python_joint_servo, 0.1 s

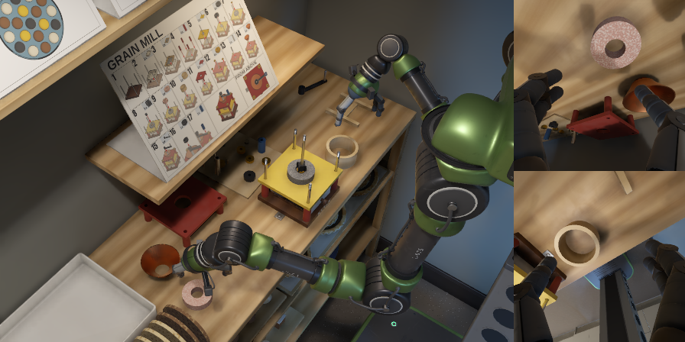R joints 16 3 116 40 -104 119, 477 -262 140, 0 1 -100, -50 -87 -1, 110, tips 0 -64 146, 12 63 147, -12 63 147. L joints 26 1 108 3 -66 -154, 525 387 92, 23 -24 -94, 71 71 -1, 90, tips 0 54 146, 12 -53 147, -12 -53 146. Torso joints 680. Base. Camera -57 991 1427, 38 -53 -76, -81 -59 1
right.servo_j([0.283, 0.048, 2.033, 0.706, -1.808, 2.081])
right.gripper.move(0.110)
right.move_thumb(0.000, -0.064, 0.146)
right.move_index(0.012, 0.063, 0.147)
right.move_middle(-0.012, 0.063, 0.147)
left.servo_j([0.462, 0.024, 1.881, 0.045, -1.154, -2.695])
left.gripper.move(0.090)
left.move_thumb(0.000, 0.054, 0.146)
left.move_index(0.012, -0.053, 0.147)
left.move_middle(-0.012, -0.053, 0.146)
torso.move(0.680)
base.move(0.000, 0.000, 0.000)

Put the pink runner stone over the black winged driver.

right.move_thumb(0.000, -0.064, 0.145)
right.move_middle(-0.012, 0.063, 0.146)
left.servo_j([0.509, 0.028, 1.787, 0.020, -1.045, -2.654])
left.gripper.move(0.091)
left.move_index(0.012, -0.054, 0.147)
left.move_middle(-0.012, -0.054, 0.147)
